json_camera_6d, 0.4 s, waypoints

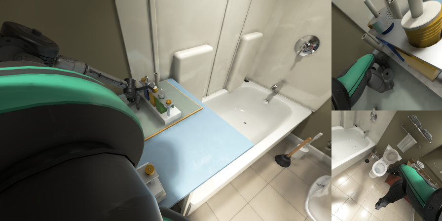R 585 116 -81, 2 73 69, 76 -46 46, 96, tips 15 -12 123, 21 106 124, 4 106 125, -13 107 122, -28 104 102. L -170 -33 809, 2 73 68, 25 65 -71, 46, tips 15 -16 124, 24 -77 126, 6 -77 125, -10 -40 66, -21 -39 60. Base. Head 50 42. Camera 555, -2 -73 -69
{"right": {"position": [0.585, 0.116, -0.081], "rotation": [-0.649, -0.511, 0.564, 0.761, -0.457, 0.460], "gripper": 0.096, "thumb": [0.015, -0.012, 0.123], "index": [0.021, 0.106, 0.124], "middle": [0.004, 0.106, 0.125], "ring": [-0.013, 0.107, 0.122], "little": [-0.028, 0.104, 0.102]}, "left": {"position": [-0.170, -0.033, 0.809], "rotation": [0.968, -0.188, 0.167, 0.250, 0.655, -0.713], "gripper": 0.046, "thumb": [0.015, -0.016, 0.124], "index": [0.024, -0.077, 0.126], "middle": [0.006, -0.077, 0.125], "ring": [-0.010, -0.040, 0.066], "little": [-0.021, -0.039, 0.060]}, "base": [0.000, 0.000, 0.000], "head": [0.866, 0.735]}

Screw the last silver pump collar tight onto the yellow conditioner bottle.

{"right": {"position": [0.585, 0.116, -0.081], "rotation": [-0.649, -0.511, 0.564, 0.761, -0.457, 0.460], "gripper": 0.096, "thumb": [0.015, -0.012, 0.123], "index": [0.021, 0.106, 0.124], "middle": [0.004, 0.106, 0.125], "ring": [-0.013, 0.107, 0.122], "little": [-0.028, 0.104, 0.102]}, "left": {"position": [-0.169, -0.034, 0.809], "rotation": [0.968, -0.188, 0.167, 0.251, 0.656, -0.712], "gripper": 0.036, "thumb": [0.015, -0.021, 0.124], "index": [0.024, -0.071, 0.126], "middle": [0.006, -0.072, 0.125], "ring": [-0.010, -0.040, 0.066], "little": [-0.021, -0.039, 0.060]}, "base": [0.000, 0.000, 0.000], "head": [0.864, 0.733]}
